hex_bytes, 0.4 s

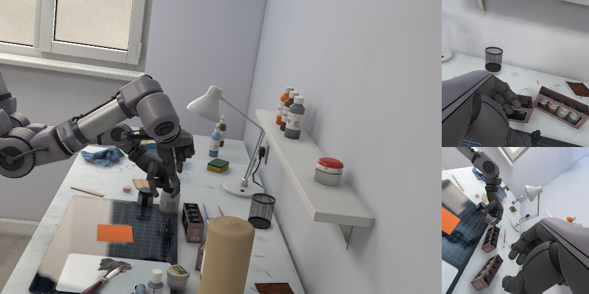R -44 453 1252, 27 95 18, 4 -20 98, 26, tips 15 27 125, 22 67 125, 5 68 125, -11 40 66, -27 37 59. L -73 633 1556, 31 72 -62, -87 -5 -49, 42, tips 15 -18 124, 23 -75 125, 5 -75 125, -11 -40 66, -27 -38 59. Base. Camera 767, 4 29 96, 99 -15 0

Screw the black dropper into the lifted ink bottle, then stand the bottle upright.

800800800800800800BB280080080080080080080080080080080080080080080085980874980B7FB7FE908800800800800800800800800800800800800800800800800800800
